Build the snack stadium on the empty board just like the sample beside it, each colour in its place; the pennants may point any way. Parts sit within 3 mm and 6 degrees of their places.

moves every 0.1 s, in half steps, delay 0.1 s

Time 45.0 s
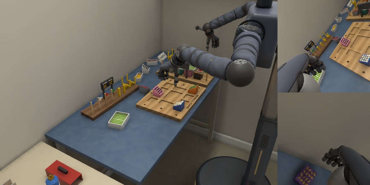C533 R641715742500600500574500567068t515506624i521588625m504588625r487589621l472590609e684626697 L538668534500600501551501414062t515491624i521415625m505415625r488415622l472412609e587612442

R504560507501510501500 L500500500
R501534501
hold
R500500500
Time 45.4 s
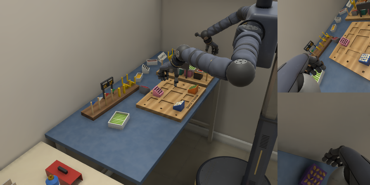C533 R642726744500600500578500562068t515506624i521588625m504588625r487589621l472590609e680631696 L538668534500600500551500414062t515491624i521415625m505415625r488415622l472412609e587612442

hold
hold
R500512500500502500500
R499526501499506499500
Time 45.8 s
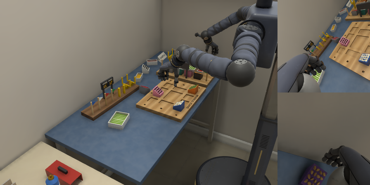C533 R642728744500600500579500561068t515506624i521588625m504588625r487589621l472590609e679631696 L538668534500600500551500414062t515491624i521415625m505415625r488415622l472412609e587612442

R500540500499506499500
R500550500
R500550500e471526491
R500542500t500504500i500497500m500497500r500497500l500498500
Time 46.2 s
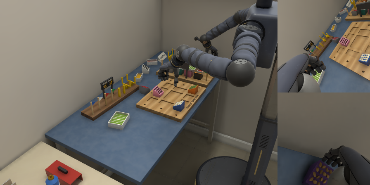C533 R642737744500600499580500560068t515506624i521588625m504588625r487589621l472590609e673637694 L538668534500600500551500414062t515491624i521415625m505415625r488415622l472412609e587612442

R500532500t500512500i500489500m500489500r500488500l500490500
R501524499t500513500i500488500m500488500r500487500l500489500
R500512500t500501500i500499500m501500500r500494500l500495500
Rt500504500i500500499m500502500l500498500
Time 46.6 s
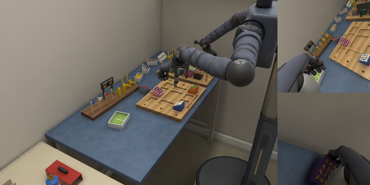C533 R642742744500600500580500560054t515512624i521581625m504581625r487579621l473580609e670641693 L538668533500600500551500414062t515491624i521415625m505415625r488415622l472412609e587611442

Rt501510499i500498500m500501500r500499500
Rt501515498i500493499m500496499l500498500
hold
Rt500514498i500490499m500495499r501497500l500497500
